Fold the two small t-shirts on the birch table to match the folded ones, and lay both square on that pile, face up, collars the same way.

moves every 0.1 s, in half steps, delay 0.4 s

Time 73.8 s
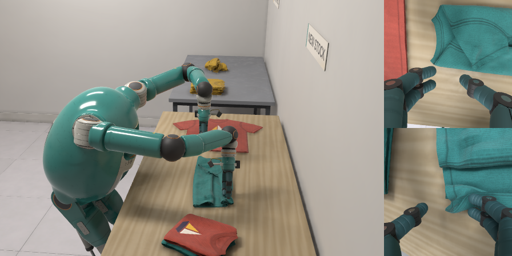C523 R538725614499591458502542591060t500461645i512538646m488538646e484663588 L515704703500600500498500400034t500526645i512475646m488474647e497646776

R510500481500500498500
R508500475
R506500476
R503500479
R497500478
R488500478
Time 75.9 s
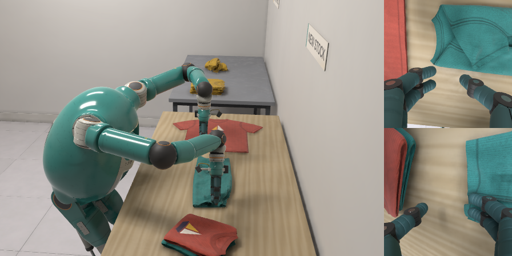C523 R524724603500591458502542591060t500461645i512538646m488538646e477661571 L515704703499600500498500400034t500526645i512475646m488474647e497646776

R484500502
hold
hold
hold
R499496502504502501500t500505500i500492500m500495500 L510500491t500503501i500497501m500498500
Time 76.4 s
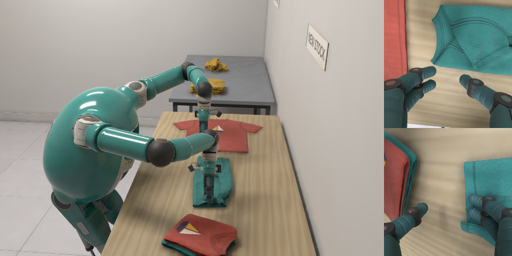C523 R517724604500591458502542591060t500461645i512538646m488538646e475658568 L515704703500600500498500400034t500526645i512475646m488474647e497645776

R494490501508502500500i500490500 L522502480
R490486502510500500500t500505500i500495500m500495500 L528504472500502500500t500503500i500498500m500498500
R490484502512500499500t500505500i500495500m500495500 L530504470
R489484505514502499500t500505500m500495500 L533504467
R487486505516504500500t500501500i500499500m500499500 L536506462500502498500
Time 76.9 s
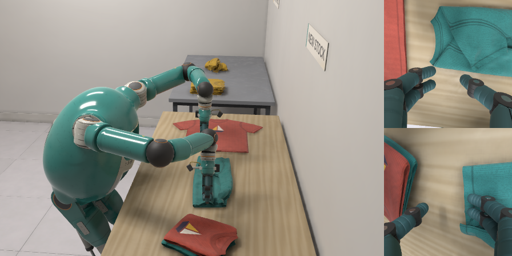C523 R516723604499592460503540592052t500464645i512533647m488535646e474658567 L518704701499600500498500400038t500528646i512473647m488473647e498646774

R487488505518502500500t500505499i500496499m500496499 L536506456
R487490505520502499500t500502500i500499500m500498500 L536506452500502500500
R485494506520502499500t500504500i500497500m500497500 L537506450500502500500
R488498509520502499500t500500501i500501501m500499501 L536508446500504498500
R490502511520502499500i500501500 L533508442
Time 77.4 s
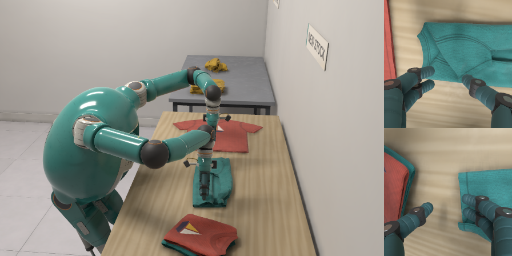C523 R514719606499596472505528596043t500469645i512528647m488530646e471657563 L526706693500600500496500400040t500529645i512472647m488472647e504648766

R490506511520502499500 L528510439500502498500
R491508513518502500500t500499500i500501500 L523510437500504498500
R492510510516502500500 L519510436
R495510512516502500500 L514508433e512500433
R495512512515502501500 L507510428502500500500
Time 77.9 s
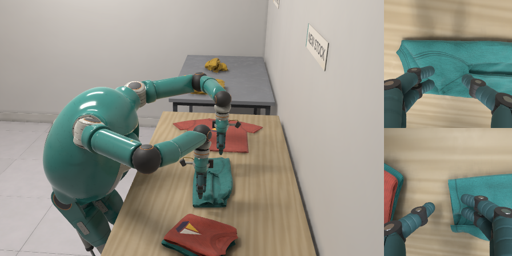C523 R510719609500600493507507600039t500471646i512527646m488528647e464658554 L536708676500600500493500400040t500529645i512472647m488472647e513652748

R496512509512502499500 L504510425
R496510507510502500500 L502512423
R499504504 L499510422
L497510422
L498510424
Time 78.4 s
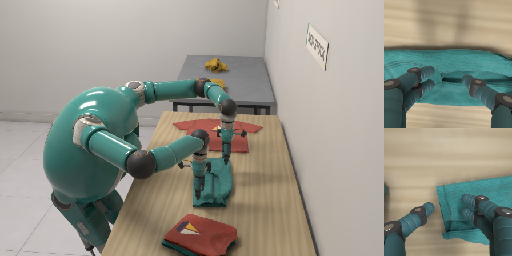C523 R508721612500600505508495600040t500471646i512528647m488528647e461661552 L538710659500600501492501400040t500529645i512472647m488472647e515653733

L496512427
L495512431501500498500
L494512434
L493514440
L494516444
